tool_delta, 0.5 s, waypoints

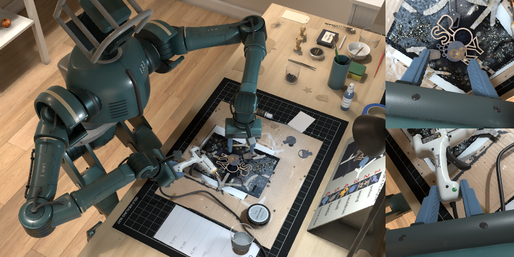R -55 1256 956, 47 74 49, 51 23 -83, 32. L 151 1244 1034, 0 100 1, -100 0 3, 59. Base. Camera 1345, 0 74 67, 100 0 0

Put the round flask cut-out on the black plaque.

R443535481484503477468 L426386520500499577488 B500500500
